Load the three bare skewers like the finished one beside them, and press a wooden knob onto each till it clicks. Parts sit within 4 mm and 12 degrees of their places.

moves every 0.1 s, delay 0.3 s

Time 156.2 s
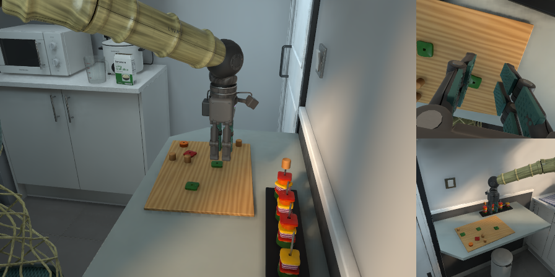C525 R509599436500600500485500401038e420499366

R480513547e510497527
R480513547e510498528
R479513547e510499530
R480513547e510499532
R480513547e510500533
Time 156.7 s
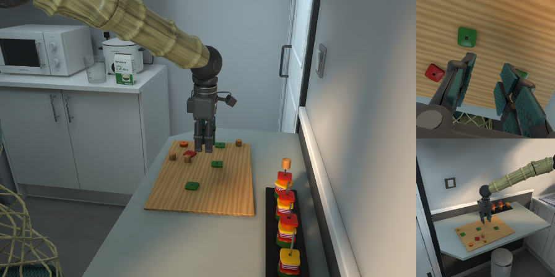C525 R498607462500600500485500401038e425497380

R479513547e509501534
R479512547500500500500e508501535
R481511544e507502534
R483510539e506502531
R488507528e504502522
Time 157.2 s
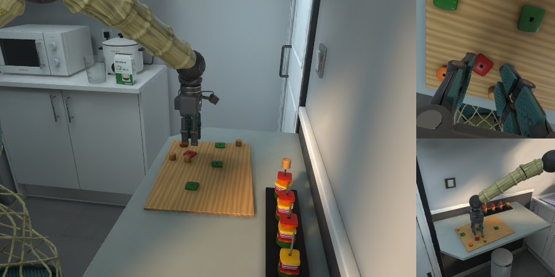C525 R487615488500600500486500401038e430496399

R493504518
R496502508
hold
hold
hold
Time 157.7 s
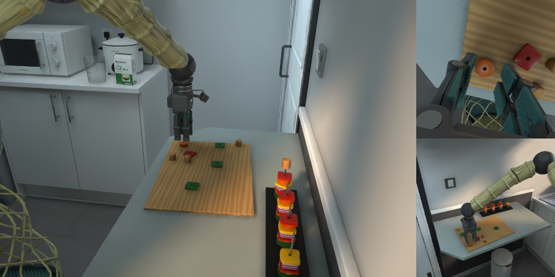C525 R480619504500600500485500401038e432497413

hold
R500504500
R501508500
R501512500
R500514500
R500512500
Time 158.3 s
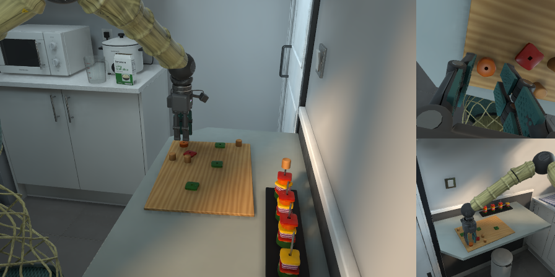C525 R480619504500600500485500401038e433497414

R500509500
hold
hold
R499500500500500500487
hold
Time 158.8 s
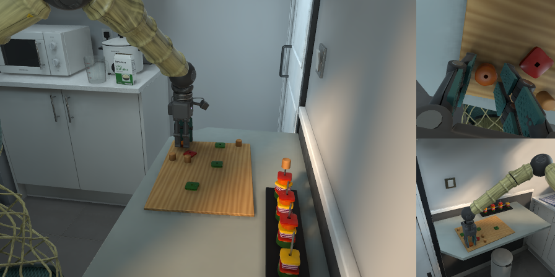C525 R480625504500600500486500401038e434500416

hold
hold
hold
hold
R500493500e499500496
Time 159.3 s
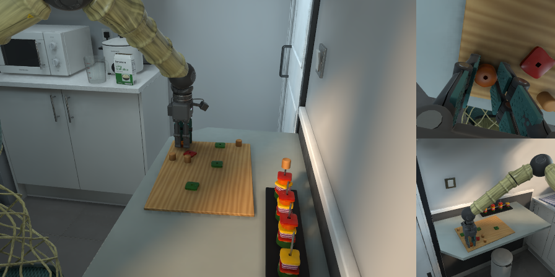C525 R480626504500600500485500401027e434500416

R501485500e497495493
R502475496e494489490
R504468490e491485485
R510467477e490487475
R516472464e491491467
R521478456e492496464
